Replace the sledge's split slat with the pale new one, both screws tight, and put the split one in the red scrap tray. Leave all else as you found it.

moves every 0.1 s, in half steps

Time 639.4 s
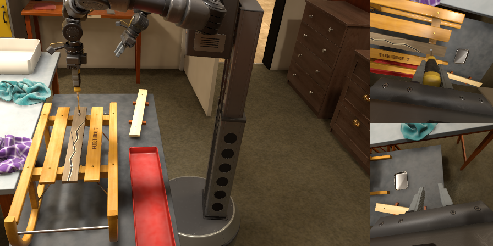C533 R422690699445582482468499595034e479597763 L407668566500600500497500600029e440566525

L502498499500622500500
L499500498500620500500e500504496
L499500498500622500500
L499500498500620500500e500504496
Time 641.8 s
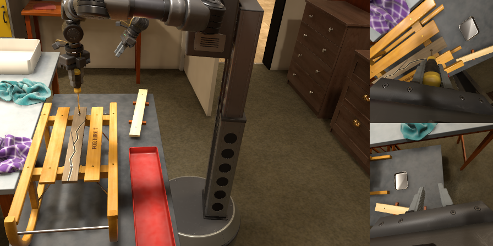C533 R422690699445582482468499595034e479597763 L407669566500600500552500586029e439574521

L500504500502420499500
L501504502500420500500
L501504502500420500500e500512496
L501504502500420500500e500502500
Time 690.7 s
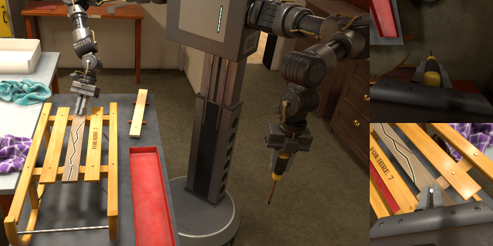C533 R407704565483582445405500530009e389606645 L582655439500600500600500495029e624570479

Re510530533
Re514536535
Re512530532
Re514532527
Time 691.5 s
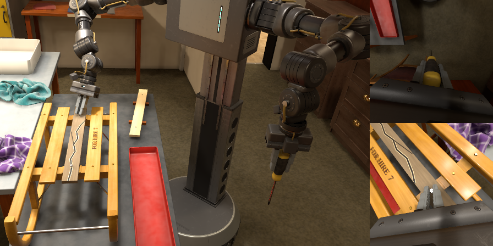C533 R407704565483582445405500530009e394619657 L582655439500600500600500495029e624570479

Re519534522
Re520534520
Re522536519
Re523536518
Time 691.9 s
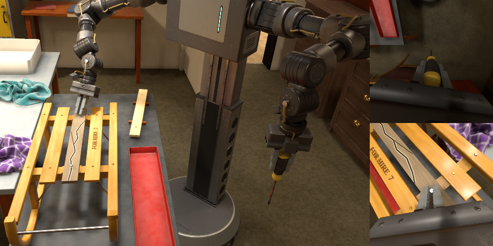C533 R407704565483582445405500530009e398626661 L582655439500600500600500495029e624570479

Re527540516
Re529542515
R500500500e531544515
Re534546513
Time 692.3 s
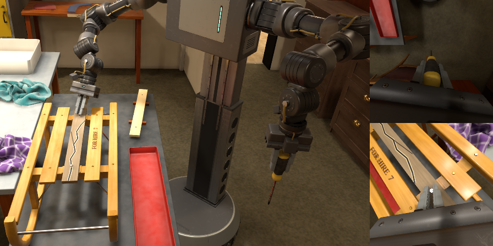C533 R407704565483582445405500530009e404635665 L582655439500600500600500495029e624570479

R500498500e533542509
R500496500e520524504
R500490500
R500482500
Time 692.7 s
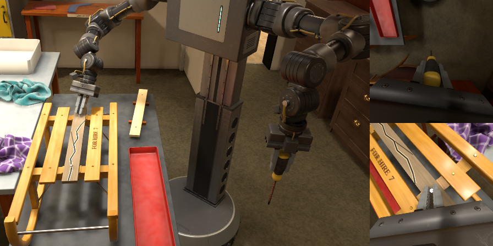C533 R407703565483582445405500530009e408640666 L582655439500600500600500495029e624570479

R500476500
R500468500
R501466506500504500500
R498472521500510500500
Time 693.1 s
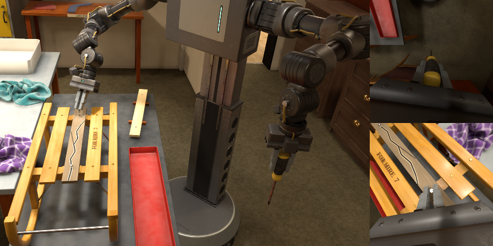C533 R407697565482582445405500531010e406637666 L582655439500600500600500495029e624570479

R496480539500520500500
R495492566500534500500
R496500588500544500500
R493506602500552500500
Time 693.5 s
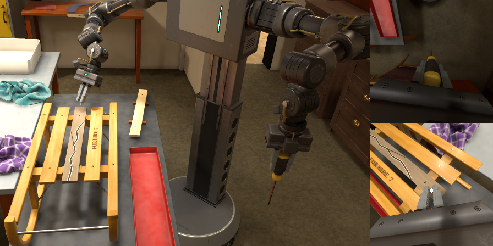C533 R406695577471582450414500551009e406631675 L582655439500600500600500495029e624570479

R492510609500556500500
R493512611501556502500
R494512613501556502500
R496510612501556502500
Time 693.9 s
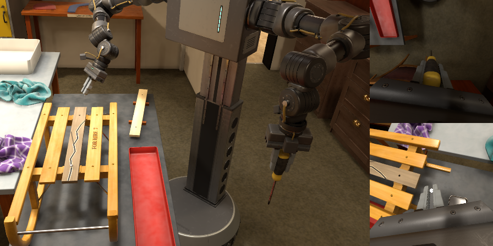C533 R404697600454582466441500581009e409624687 L582655439500600500600500495029e624570479

R496510612500556500500
R496510603500552500500e531486550
R498510593500548500500e567520566
R500510597503548501500e605548578
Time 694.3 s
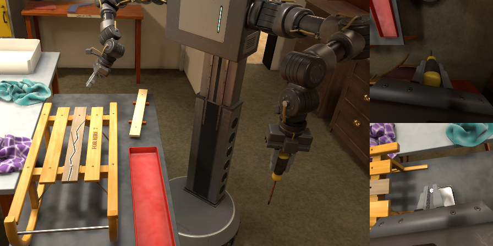C533 R403699621445582484474501597009e415621698 L582655439500600500600500495029e624570479

R497508609503554501500e601534573
R496508612501556502500e589518561
R496508612501556502500e597520555
R501512609501554502500e586514545
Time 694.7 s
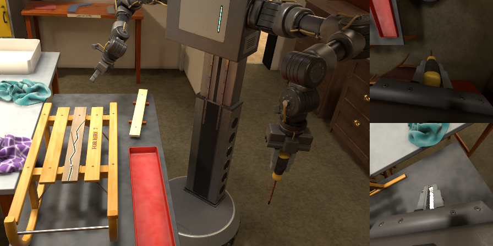C533 R403701644443582507513501599009e436626712 L583655439500600500600500495029e624570479

R515518605501552502500e552494532
R530526590501544502500e478456510
R547534571502534499500e408432480
R560544556501524497500e382438452
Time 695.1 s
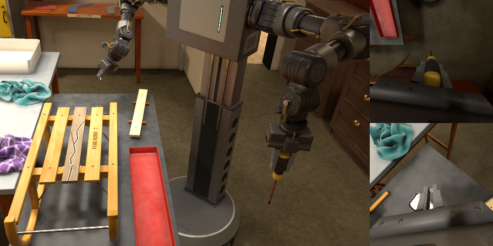C533 R408706663447582524543501590009e433618714 L583655439500600500600500495029e624570479

R570548548501520497500e402474439
R574546543501516497500e440510446
R586550549501518497500e481542463
R597556555499520498500e501564469
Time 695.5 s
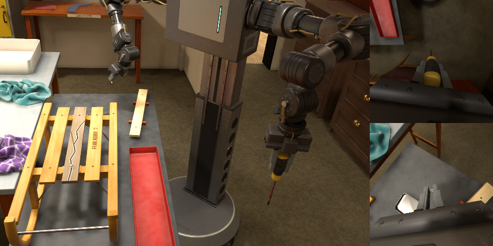C533 R422715673451581531555500584009e417617702 L582655439500600500600500495029e624570479

R602562557499520498500
R599564554501520497500
R598564557501520497500
R599564554501520497500
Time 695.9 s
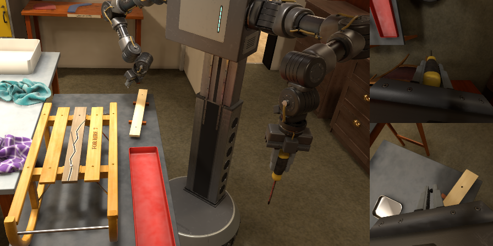C533 R442727685456582538566501575009e421632696 L582655439500600500600500495029e624570479

R593558550499518498500
R588554550501518497500
R568544539502514499500
R552534527502512499500
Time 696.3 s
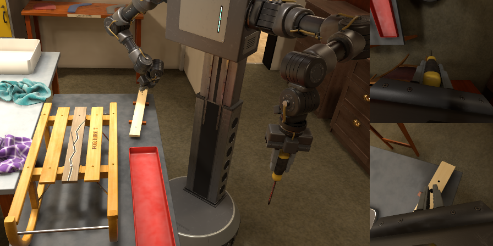C533 R459737695461581543575500566009e426646688 L583655439500600500600500495029e624570479

R530520513
R513508505499502498500
hold
hold
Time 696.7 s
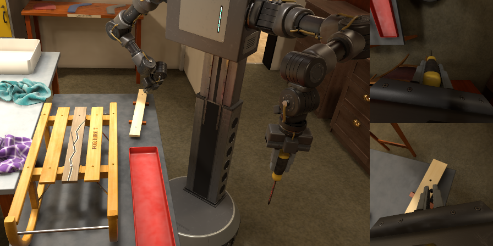C533 R463740697463582544577500564009e428648687 L582655439500600500600500495029e624570479

hold
hold
hold
R497502503
R493504508
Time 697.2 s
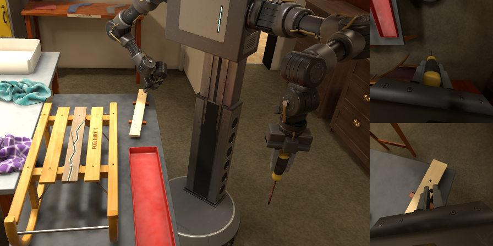C533 R463740697463582544577500564009e427648686 L582655439500600500600500495029e624570479

R487506515
R480506520
R478506523
R478508525
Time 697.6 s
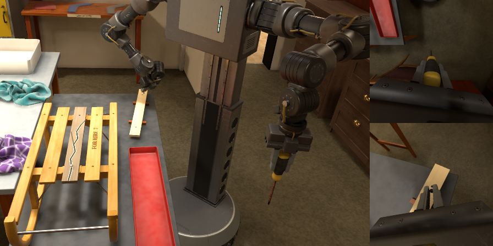C533 R459741701463582544577500564009e423649680 L582655439500600500600500495029e624570479

R485510520
R490512511
R494512507
R499512503
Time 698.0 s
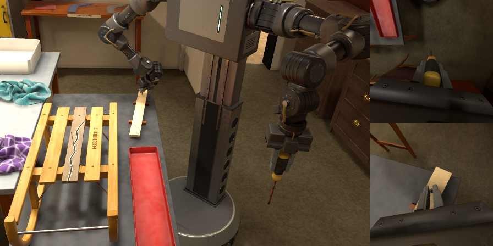C533 R457744704463582544577500564009e420649675 L582655439500600500600500495029e624570479

R500512500
R499514498
R500512500
R500510500
